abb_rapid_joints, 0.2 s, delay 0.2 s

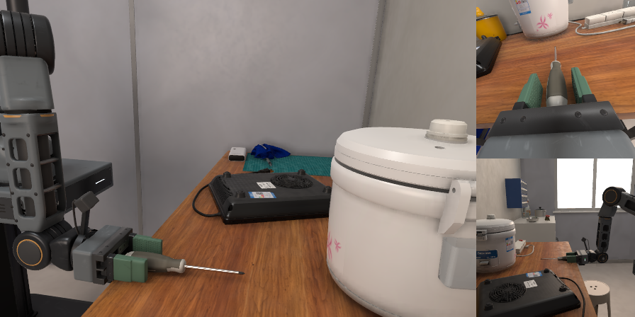R joints 44 57 119 135 85 3, 492 -236 20, 100 0 -4, 0 -100 0, 52. Torso joints 407. Camera 700 -672 313, -14 96 -24, 99 15 4
MoveAbsJ [44.2,57.1,119.1,135.4,85.0,2.8], vmax, fine, tool0;
g_MoveTo 51.7;
Set_torso [407.1];

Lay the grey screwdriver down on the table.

MoveAbsJ [44.6,54.3,121.0,134.9,84.4,3.4], vmax, fine, tool0;
